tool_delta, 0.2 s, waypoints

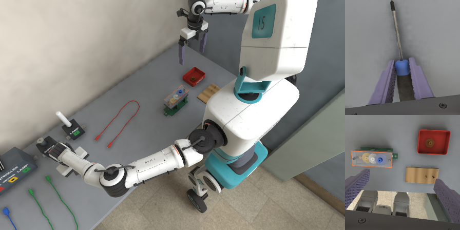R 88 687 779, 0 100 -1, 77 1 64, 128. L -458 986 283, 0 100 1, -60 1 -80, 26. Base. Camera 1006, -1 85 53, 100 2 0

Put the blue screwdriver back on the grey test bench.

R500500500500500500500 L500499507500500500474 B500500500
